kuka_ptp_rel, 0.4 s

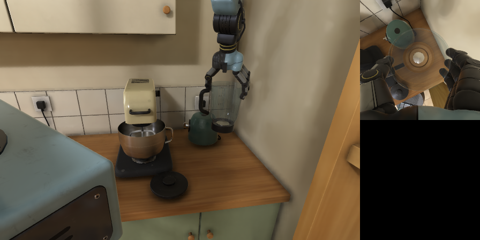R joints -2 44 5 93 1 19 79, 894 99 1244, 40 10 -91, 26 -97 0, 130, tips 0 -79 176, 30 71 178, 0 75 178, -30 68 178. Torso joints 834. Camera 102 -230 1454, 75 54 -39, 59 -81 1

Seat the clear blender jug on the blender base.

PTP_REL {A1 2.90, A2 3.85, A3 7.81, A4 -9.53, A5 -2.23, A6 8.07, A7 -11.41}
GRIP(115.2)
